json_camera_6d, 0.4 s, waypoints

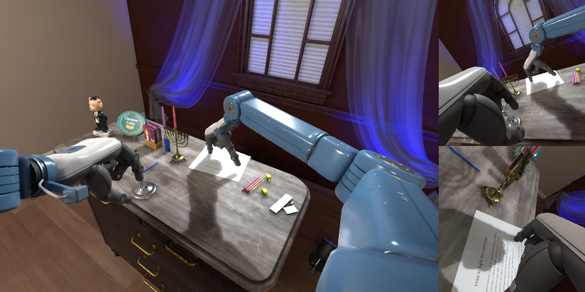R 13 41 929, 20 81 55, -70 -28 66, 98, tips 21 -16 175, 22 146 177, 9 62 105, -14 57 94, -30 55 84. L -215 96 531, 21 61 76, -12 79 -60, 19, tips 21 -38 177, 31 -96 178, 1 -62 105, -15 -57 94, -30 -56 84. Camera 567, 3 -84 -54
{"right": {"position": [0.013, 0.041, 0.929], "rotation": [-0.690, 0.513, -0.510, -0.695, -0.277, 0.663], "gripper": 0.098, "thumb": [0.021, -0.016, 0.175], "index": [0.022, 0.146, 0.177], "middle": [0.009, 0.062, 0.105], "ring": [-0.014, 0.057, 0.094], "little": [-0.030, 0.055, 0.084]}, "left": {"position": [-0.215, 0.096, 0.531], "rotation": [0.970, -0.041, -0.240, -0.115, 0.790, -0.602], "gripper": 0.019, "thumb": [0.021, -0.038, 0.177], "index": [0.031, -0.096, 0.178], "middle": [0.001, -0.062, 0.105], "ring": [-0.015, -0.057, 0.094], "little": [-0.030, -0.056, 0.084]}}

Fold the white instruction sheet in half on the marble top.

{"right": {"position": [0.024, 0.027, 0.908], "rotation": [-0.677, 0.481, -0.557, -0.710, -0.229, 0.665], "gripper": 0.100, "thumb": [0.021, -0.016, 0.175], "index": [0.021, 0.150, 0.176], "middle": [0.009, 0.062, 0.105], "ring": [-0.014, 0.057, 0.094], "little": [-0.030, 0.055, 0.085]}, "left": {"position": [-0.215, 0.096, 0.531], "rotation": [0.970, -0.042, -0.240, -0.115, 0.790, -0.602], "gripper": 0.020, "thumb": [0.021, -0.038, 0.177], "index": [0.030, -0.096, 0.178], "middle": [0.001, -0.062, 0.105], "ring": [-0.015, -0.057, 0.094], "little": [-0.030, -0.056, 0.084]}}
